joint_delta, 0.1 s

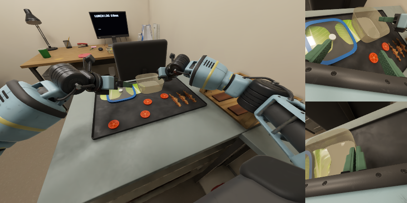R joints 117 43 -75 77 -123 53 45, 780 -300 56, 74 9 -66, -3 -99 -17, 3. L joints 112 19 -64 87 -118 55 29, 684 -38 115, 54 -63 -56, -64 -74 21, 110. Torso joints 247. Base. Head -22 41. Camera 240 -31 375, 70 -28 -66, -37 -93 0

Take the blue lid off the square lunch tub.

R500500500500500500500498 L561477433443467502546500 B500500500
